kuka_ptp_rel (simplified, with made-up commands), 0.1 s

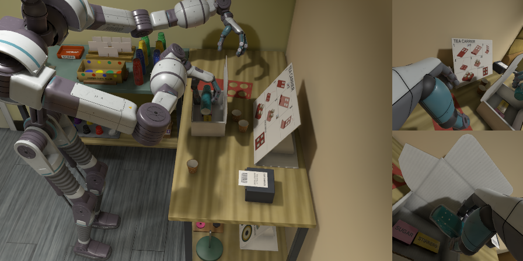R joints 80 3 -92 97 21 -101 84, 620 223 167, 17 -20 -96, 99 4 17, 43, tips 21 24 153, 30 88 155, 6 88 154. L joints 49 48 -6 55 97 -89 -21, 700 557 213, -22 -67 -71, -95 31 0, 78, tips 22 -9 153, 30 -107 155, 6 -107 154. Torso joints 547. Base. Camera 737 -1114 1279, -9 71 -70, 99 12 0

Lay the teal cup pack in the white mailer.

R: PTP_REL {A1 -0.03, A2 -1.56, A3 -0.68, A4 -2.17, A5 0.31, A6 0.11, A7 -1.02}
R: GRIP(28.4)
L: PTP_REL {A1 -0.07, A2 -0.07, A3 -0.08, A4 -0.09, A5 -0.07, A6 0.04, A7 -0.03}
